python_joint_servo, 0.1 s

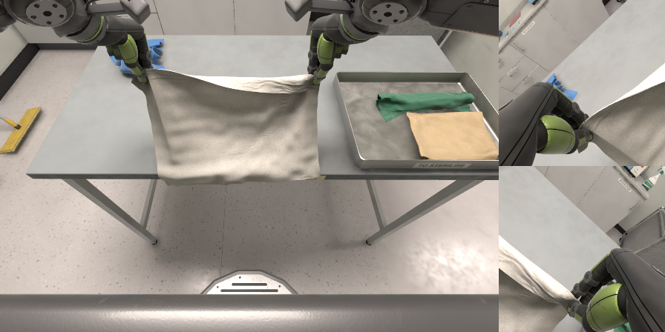R joints 109 44 -98 114 71 -73 68, 497 -131 1016, 0 1 -100, 99 11 0, 0, tips 18 32 123, 23 46 124, 5 42 123, -10 43 56, -22 42 51. L joints 115 56 -105 114 75 -67 57, 499 211 1012, 0 0 -100, -99 11 0, 0, tips 16 -42 125, 23 -51 126, 6 -47 125, -10 -43 56, -22 -42 51. Torso joints 372. Base. Head 0 58. Camera 91 0 1326, 53 0 -85, 0 -100 0
right.servo_j([1.909, 0.769, -1.704, 1.988, 1.241, -1.280, 1.188])
right.gripper.move(0.000)
right.move_thumb(0.018, 0.032, 0.123)
right.move_index(0.023, 0.046, 0.124)
right.move_middle(0.005, 0.042, 0.123)
right.move_ring(-0.010, 0.043, 0.056)
right.move_little(-0.022, 0.042, 0.051)
left.servo_j([2.005, 0.976, -1.838, 1.998, 1.303, -1.170, 0.992])
left.gripper.move(0.000)
left.move_thumb(0.016, -0.042, 0.125)
left.move_index(0.023, -0.051, 0.126)
left.move_middle(0.006, -0.047, 0.125)
left.move_ring(-0.010, -0.043, 0.056)
left.move_little(-0.022, -0.042, 0.051)
torso.move(0.372)
base.move(0.000, 0.000, 0.000)
head.move(0.000, 1.013)

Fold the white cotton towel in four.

right.servo_j([1.893, 0.736, -1.734, 1.891, 1.231, -1.225, 1.141])
right.move_thumb(0.018, 0.057, 0.113)
right.move_index(0.019, 0.034, 0.119)
right.move_middle(0.004, 0.034, 0.118)
right.move_little(-0.021, 0.041, 0.051)
left.servo_j([1.965, 0.927, -1.838, 1.900, 1.293, -1.129, 0.955])
left.move_thumb(0.019, -0.073, 0.110)
left.move_index(0.020, -0.036, 0.119)
left.move_middle(0.005, -0.033, 0.117)
left.move_ring(-0.010, -0.042, 0.056)
left.move_little(-0.021, -0.042, 0.051)
head.move(0.000, 1.012)
